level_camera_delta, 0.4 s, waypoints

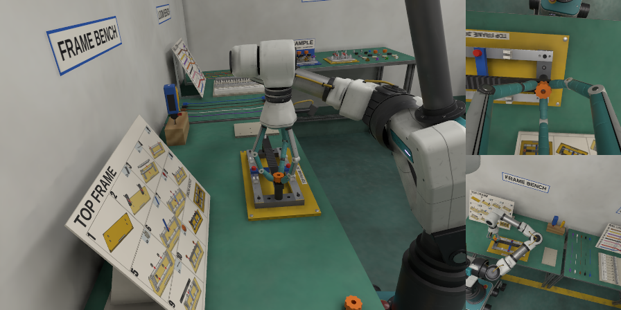R 86 425 688, 0 100 0, -42 0 -91, 23, tips 0 -18 199, 16 8 199, -15 9 199. Base. Camera 510, -3 46 89, 100 7 0

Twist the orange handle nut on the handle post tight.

R500501500500549500485t500509497i489494496m511493496 B501500500
